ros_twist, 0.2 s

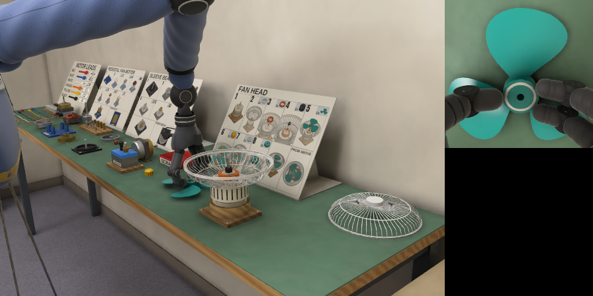R 629 -149 21, 0 0 -100, 81 59 0, 33, tips 0 -28 159, 15 27 160, -15 26 161. Base. Camera 278 -1352 490, 34 90 -28, 93 -37 -4

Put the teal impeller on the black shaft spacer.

twist: {linear: {x: -0.003, y: -0.001, z: -0.003}, angular: {x: 0.00, y: 0.00, z: 0.00}}
gripper: {position: 0.030}
thumb: {thumb_x: 0.000, thumb_y: 0.015, thumb_z: -0.005}
index: {index_x: 0.000, index_y: -0.007, index_z: -0.005}
middle: {middle_x: 0.000, middle_y: -0.007, middle_z: -0.008}
cmd_vel: {linear: {x: 0.000, y: 0.000}, angular: {z: 0.00}}
